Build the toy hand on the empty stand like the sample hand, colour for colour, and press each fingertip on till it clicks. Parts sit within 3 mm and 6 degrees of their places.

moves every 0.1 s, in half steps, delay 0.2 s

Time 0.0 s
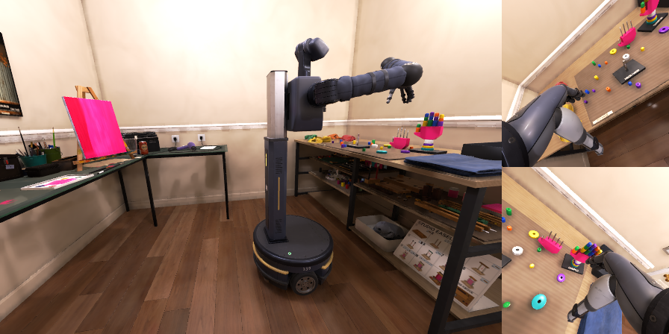C514 R722474538500600500599500513096t515488623i521606624m504606625r487607622l472604602e672454463 L647477656500600500401500487096t515512623i521394624m504394625r487393622l472396602e570487664

hold
B505500503
B516500511
B531501522
R509506504 L508504502 B544501531
B552502535
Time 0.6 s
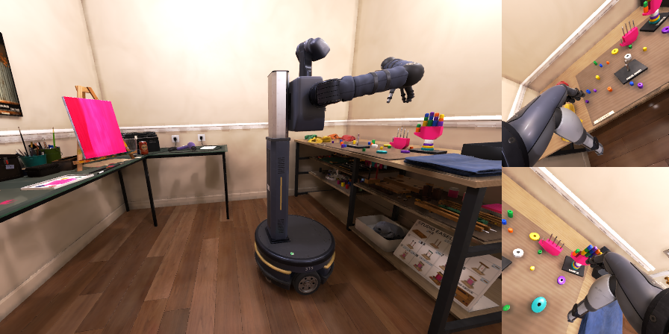C514 R727473544501600500599499517096t515488623i521606624m504606625r487607622l472604602e681454468 L648476659501600500401501484096t515512623i521394624m504394625r487393622l472396602e572487666

L505504504 B555502537
B554502536
B547501531
B535501524
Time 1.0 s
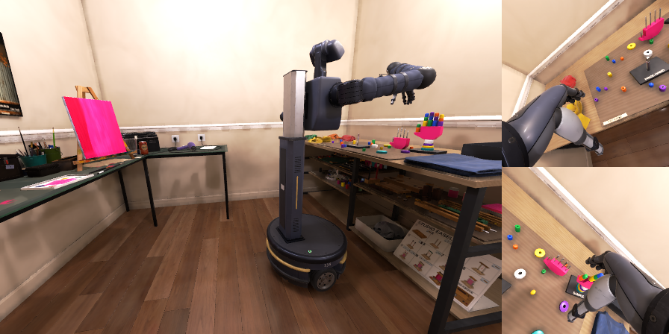C514 R749474567500600500596500528096t515488623i521606624m504606625r487607622l472604602e710454486 L657477673500600500404500473096t515512623i521394624m504394625r487393622l472396602e580487670

B520500515
R493494495 L494494494
L492494493
hold
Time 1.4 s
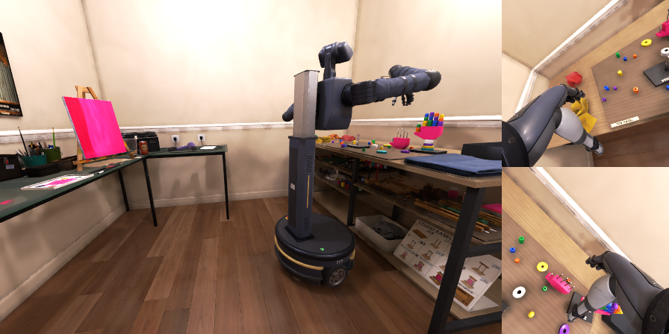C514 R757474578500600500595501532096t515488623i521606624m504606625r487607622l472604602e722454494 L661478679500600500405499468096t515512623i521394624m504394625r487393622l472396602e583487672

hold
hold
hold
hold
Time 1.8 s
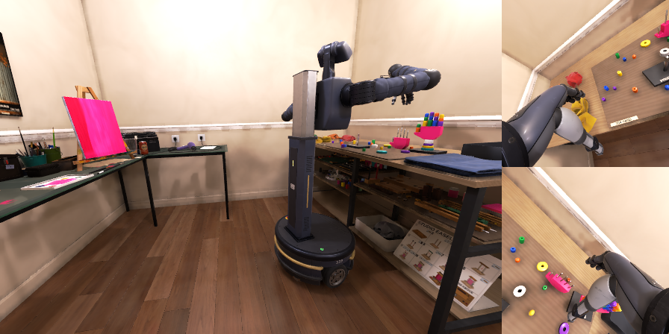C514 R757474577500600500595500532096t515488623i521606624m504606625r487607622l472604602e722454494 L660477678500600500405500468096t515512623i521394624m504394625r487393622l472396602e583487672

hold
hold
hold
hold
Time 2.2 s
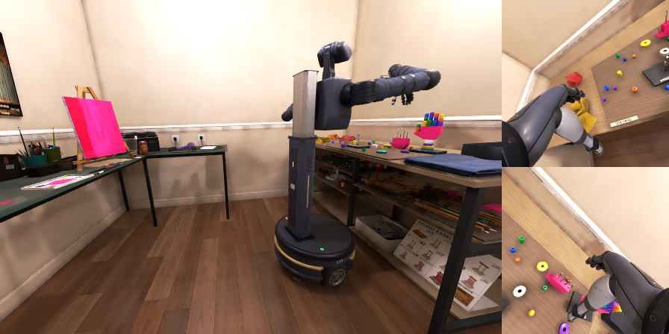C514 R756473577500600500595500532096t515488623i521606624m504606625r487607622l472604602e722454494 L660477678500600500405500468096t515512623i521394624m504394625r487393622l472396602e583487672

Li501500500r500505501
Lm501500500r500528499l501515506
Li502500500m502500500r501560478l505546502
Lr502559452l507563478
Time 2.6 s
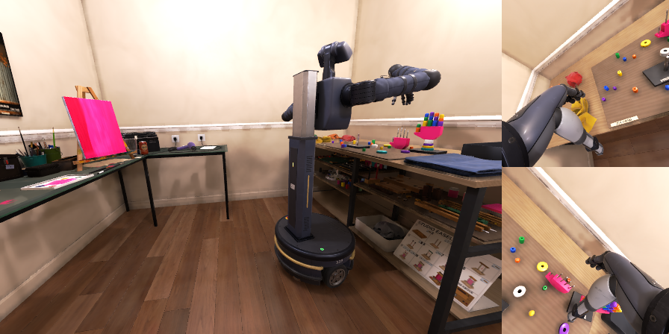C514 R756474577500600500595500532096t515488623i521606624m504606625r487607622l472604602e722454494 L660477678500600500405500468096t515512623i522395624m504394625r487402623l472399604e583487672

Lr504535447l506548454
Ll503520459
Lr500500488l501501477
Lr500500497l501499495
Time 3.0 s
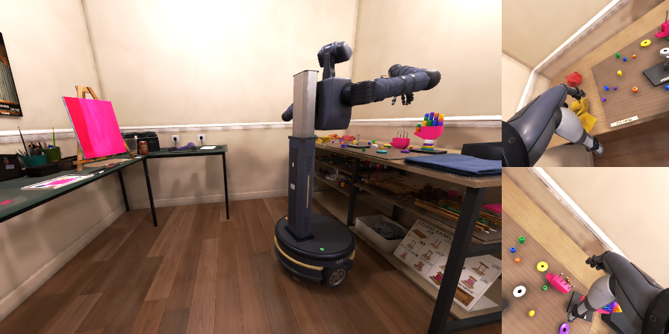C514 R756474577500600500595500532096t515488623i521606624m504606625r487607622l472604602e722454494 L660477678500600500405500468096t515512623i523394624m506394625r490460569l478463567e583487672

Ll501500498
Ri501500500r500495501 Ll500500498
Rm501500500r500472499l501485506 Ll500500498
Ri502500500m502500500r501440477l505454502
Rr502441452l507437478 Ll500499499
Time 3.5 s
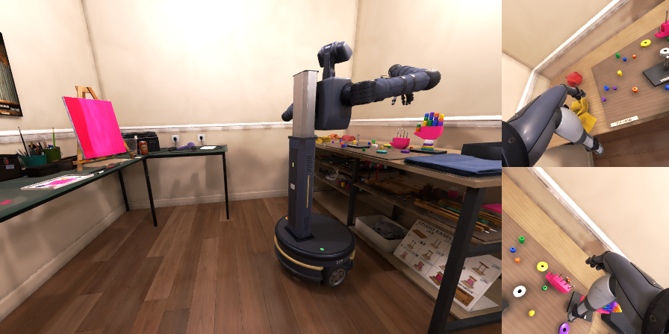C514 R756474577500600500595500532096t515488623i522605624m504606625r487604622l472604602e722454494 L660477678500600500405500468096t515512623i523394624m506394625r490460566l479462561e583487672

Rr505466447l506452454
Rr503492467l504481457
Rr500499492l500500479
Rr500500498l501500496
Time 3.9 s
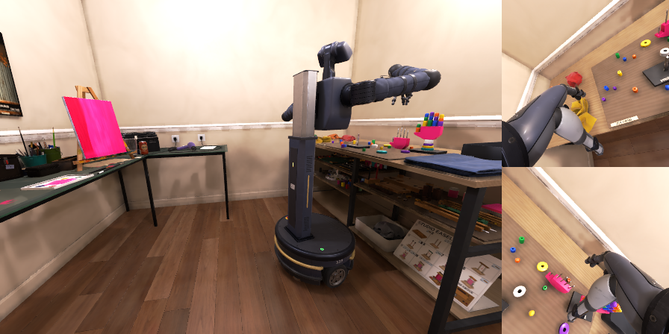C514 R756474577500600500595500532096t515488623i523606624m506606625r490540572l478537573e722454494 L660477678500600500405500468096t515512623i523394624m506394625r490460566l478461559e583487672

Rr499500498l501500497
R498500501503500501500
R494500506506500503500l500500498
R490502512510500506500l500500499e499494494
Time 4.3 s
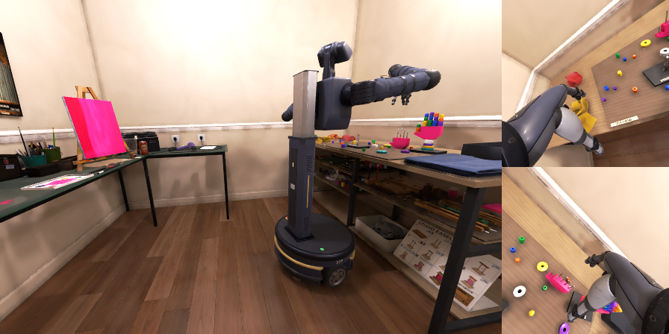C514 R756474577500600500595500532096t515488623i523606624m506606625r490540567l479538561e722454494 L660477678500600500405500468096t515512623i523394624m506394625r490460566l478461559e583487672

R486502516515502510500e499488494
R480502522520504512500e499490489
R475502525525504516500e499490485
R469500528528504523500e499492480
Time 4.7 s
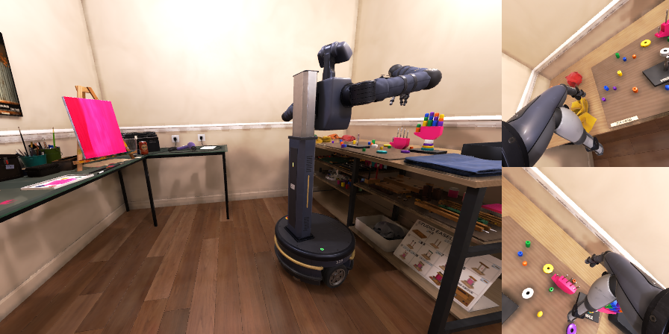C514 R753474581494599510595503531096t515488623i523606624m506606625r490540566l479539560e721452492 L660477678500600500405500468096t515512623i523394624m506394625r490460566l478461559e583487672

R464496530533508528500e499488480
R459494533536510533500e498486479
R453488532540514540500e497484477
R451482531541518546500e496484475
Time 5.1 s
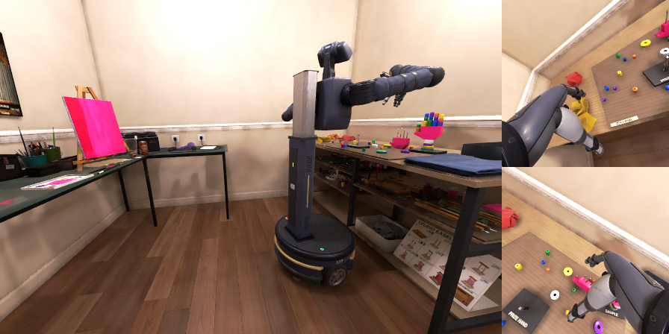C514 R745474588477592532595514528096t515488623i523606624m506606625r490540566l479539560e721450488 L660477678500600500405500468096t515512623i523394624m506394625r490460566l478461559e583487672

R452476528543522554500e495484469
R453468527545524562500e494484467
R461460521544530570500e493482470
R470452516543534577500e491484466
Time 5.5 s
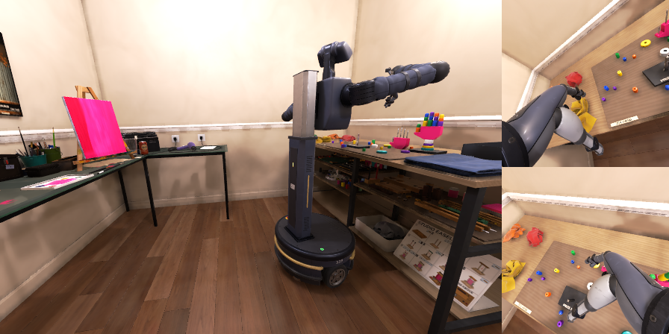C514 R734468597454563563588541523096t515488623i523606624m506606625r490540566l479539560e720446482 L660477678500600500405500468096t515512623i523394624m506394625r490460566l478461559e583487672

R482446509542538584500e490484464
R499440503542542591500e489484463
R519440492543546597500e488486461
R538444482542550604500e486486460
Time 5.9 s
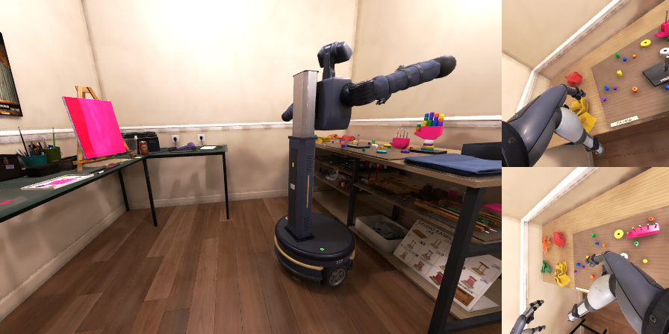C514 R728455601454507588556580522096t515488623i523606624m506606625r490540566l479539560e718442474 L660477678500600500405500468096t515512623i523394624m506394625r490460566l478461559e583487672

R558450469544552608500e485486458
R574464456545554610500e485490458
R589480441546556612500
R598498425547558613500
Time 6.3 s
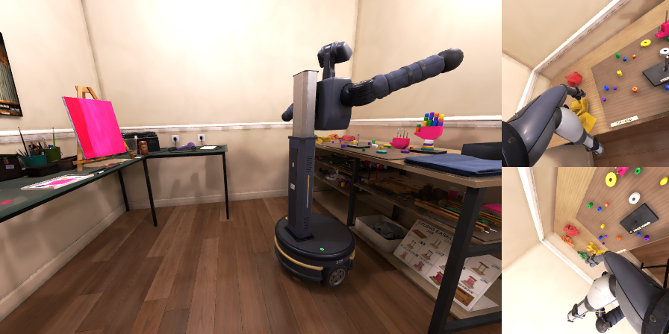C514 R740441596507459591495591542096t515488623i523606624m506606625r490540566l479539560e714439465 L660477678500600500405500468096t515512623i523394624m506394625r490460566l478461559e583487672

R600518411549562612500
R595538397551566609500
R588558385553568603500
R574576375553570599500e480498463
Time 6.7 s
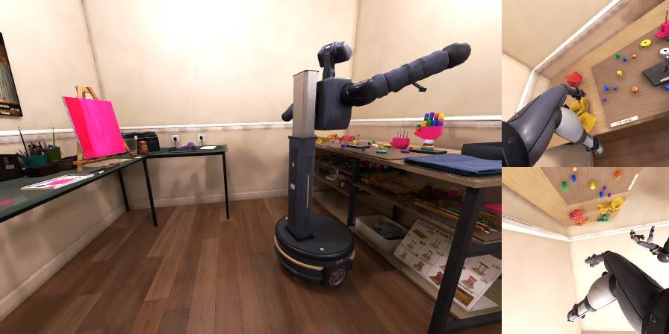C514 R765443577578470555461545580096t515488623i523606624m506606625r490540566l479539560e710436456 L660477678500600500405500468096t515512623i523394624m506394625r490460566l478461559e583487672

R555590369553574594500e477492465
R533596367553578587500e479494468
R512598369550578580500e480498470
R494594374547578570500e480500470
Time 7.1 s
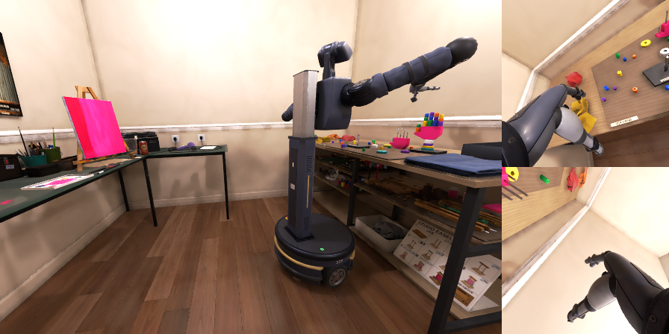C514 R780463547596528502501489599096t515488623i523606624m506606625r490540566l479539559e705436447 L660477678500600500405500468096t515512623i523394624m506394625r490460566l478461559e583487672

R479584384546578564500e480498475
R469566399544578556500e482496478
R465546417542574548500e483498482
R465530435539568538500e486500482
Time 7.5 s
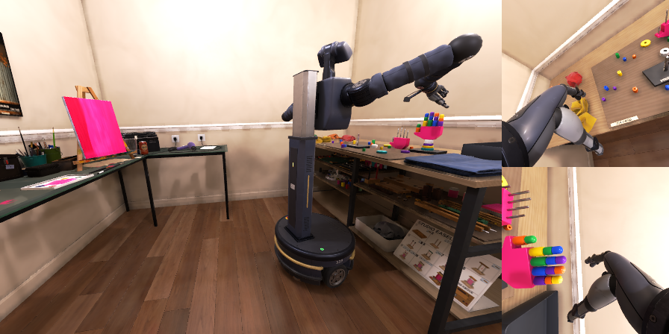C514 R777485519558577474566474571096t515488623i523606624m506606625r490540566l479539559e701436440 L660477678500600500405500468096t515512623i523394624m506394625r490460566l478461559e583487672

R468518449537560530500e485496485
R472508460534554525500e486494487
R474502468529548521500e490500490
R478500476524542519500e491498491
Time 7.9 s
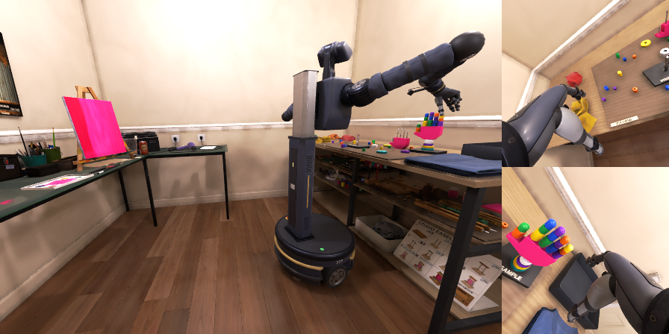C514 R768492505521596481596483522096t515488623i523606624m506606625r490540566l479539559e697436436 L660477678500600500405500468096t515512623i523394624m506394625r490460566l478461559e583487672

R481500481519536515500e493498495
R484498486516530512500e494500494
R488496490512522510500e495498496
R492498493508514507500
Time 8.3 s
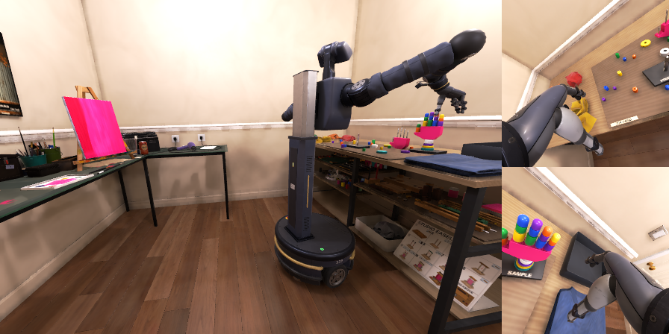C514 R762493500505600494599495489096t515488623i523606624m506606625r490540566l479539559e695437434 L660477678500600500405500468096t515512623i523394624m506394625r490460566l478461559e583487672

R495500496504508503500
hold
R500500500500500500500
hold
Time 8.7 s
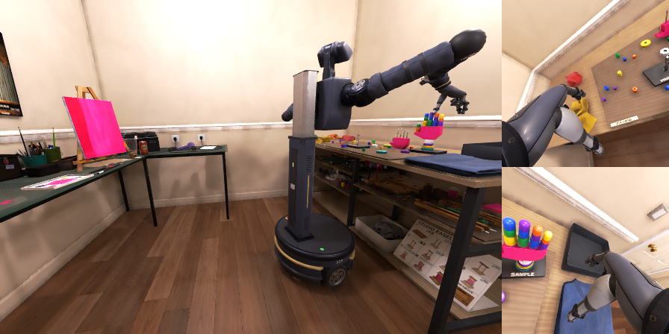C514 R761492499500600500598500479096t515488623i523606624m506606625r490540566l479539559e695437434 L660477678500600500405500468096t515512623i523394624m506394625r490460566l478461559e583487672

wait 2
L503502501
L507506501497500499500
L512510501493500499500
L516516500491500496500e512516498
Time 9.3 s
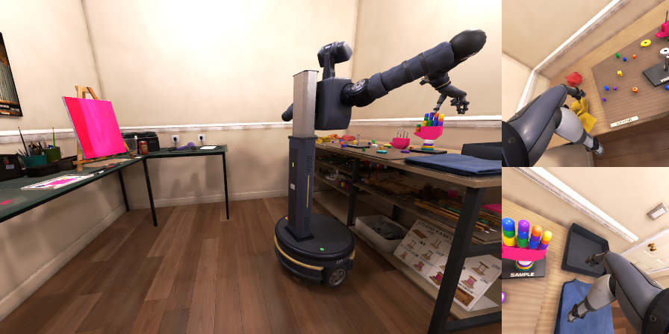C514 R761492499500600500598500480096t515488623i523606624m506606625r490540566l479539559e695437434 L661478678500600499405500468096t515512623i523394624m506394625r490460566l478461559e583487672

L522520499489500497500e517524498
L529524498486500496500e517520498
L535526497484500495500e517522498
L540532494484502495500e526524498
